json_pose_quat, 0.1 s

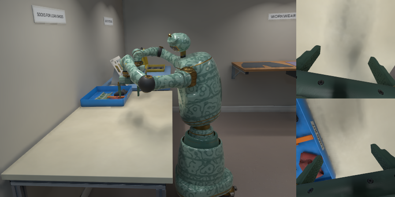R 487 -221 162, -1 1 -100, -100 0 1, 108. L 490 221 160, -1 1 -100, -100 -2 1, 108. Base. Camera 207 1752 566, 10 -96 -27, -99 -9 -4
{"right": {"position": [0.487, -0.221, 0.162], "rotation": [0.000, -0.708, 0.707, 0.004], "gripper": 0.108}, "left": {"position": [0.490, 0.221, 0.160], "rotation": [0.000, 0.714, -0.701, -0.004], "gripper": 0.108}, "base": [0.000, 0.000, 0.000]}

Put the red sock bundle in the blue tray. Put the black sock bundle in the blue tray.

{"done": true}
